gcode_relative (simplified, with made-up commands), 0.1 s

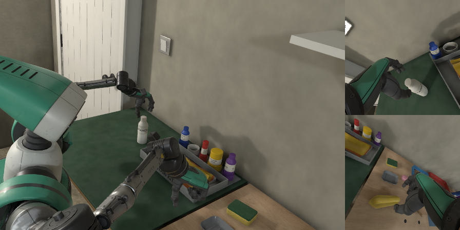R 460 -149 220, 0 0 -100, 98 19 0, 38, tips 15 10 124, 15 83 125, 6 43 75, -10 40 66, -21 39 59. L 454 520 163, 12 9 -99, -79 -59 -15, 58, tips 15 -10 125, 23 -83 125, 7 -83 126, -10 -40 66, -21 -39 59. Base. Camera 170 -845 850, 26 86 -44, 96 -24 11

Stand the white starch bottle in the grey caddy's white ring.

T1 G91 G1 X0.0 Y0.0 Z0.0 A0.0 B0.0 C0.0 S37.5
T2 G91 G1 X0.4 Y0.1 Z-8.9 A0.0 B0.0 C0.0 S52.1
T2 M100 (thumb) 0.1 -1.5 0.0
T2 M100 (index) 0.0 3.6 0.0
T2 M100 (middle) 0.0 3.5 0.0
